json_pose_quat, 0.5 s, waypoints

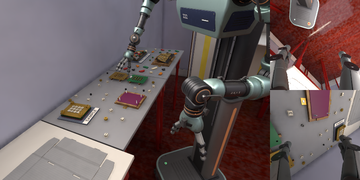R 361 -424 139, 50 30 -81, 56 61 57, 126, tips 0 -75 146, 12 74 147, -12 74 147. L 263 249 115, 0 0 -100, -21 98 0, 126, tips 0 75 145, 12 -74 147, -12 -74 147. Base. Camera 546 602 621, -21 -82 -53, -96 28 -6
{"right": {"position": [0.361, -0.424, 0.139], "rotation": [0.180, 0.369, 0.878, 0.247], "gripper": 0.126, "thumb": [0.000, -0.075, 0.146], "index": [0.012, 0.074, 0.147], "middle": [-0.012, 0.074, 0.147]}, "left": {"position": [0.263, 0.249, 0.115], "rotation": [0.000, 0.107, -0.994, -0.002], "gripper": 0.126, "thumb": [0.000, 0.075, 0.145], "index": [0.012, -0.074, 0.147], "middle": [-0.012, -0.074, 0.147]}, "base": [0.000, 0.000, 0.000]}

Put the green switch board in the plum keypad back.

{"right": {"position": [0.389, -0.471, 0.145], "rotation": [0.271, 0.420, 0.843, 0.197]}, "left": {"position": [0.263, 0.250, 0.115]}}
